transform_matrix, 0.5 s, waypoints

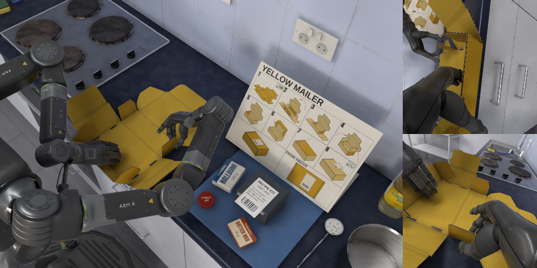R 490 -167 62, -41 8 -91, 7 100 6, 45, tips 15 21 125, 21 103 125, 4 58 125, -12 61 122, -28 104 102. L 286 -28 29, 28 42 -86, -76 65 7, 96, tips 15 12 123, 21 -106 124, 4 -106 125, -13 -107 122, -28 -105 102. Base. Camera -33 -742 1108, 46 39 -80, 66 -75 1
right matrix: -0.909 0.073 -0.411 0.490 0.042 0.996 0.084 -0.167 0.415 0.059 -0.908 0.062; gripper: 0.045; thumb: 0.015 0.021 0.125; index: 0.021 0.103 0.125; middle: 0.004 0.058 0.125; ring: -0.012 0.061 0.122; little: -0.028 0.104 0.102
left matrix: -0.590 -0.758 0.278 0.286 -0.636 0.649 0.419 -0.028 -0.497 0.071 -0.865 0.029; gripper: 0.096; thumb: 0.015 0.012 0.123; index: 0.021 -0.106 0.124; middle: 0.004 -0.106 0.125; ring: -0.013 -0.107 0.122; little: -0.028 -0.105 0.102
base: 0.000 0.000 0.000

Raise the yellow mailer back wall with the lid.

right matrix: -0.909 0.073 -0.410 0.490 0.042 0.996 0.085 -0.167 0.414 0.060 -0.908 0.062; gripper: 0.035; thumb: 0.015 0.027 0.125; index: 0.021 0.104 0.125; middle: 0.004 0.051 0.125; ring: -0.012 0.051 0.122
left matrix: -0.590 -0.758 0.278 0.286 -0.636 0.648 0.419 -0.028 -0.498 0.070 -0.864 0.029; thumb: 0.016 0.012 0.123; middle: 0.004 -0.107 0.125; ring: -0.013 -0.106 0.121
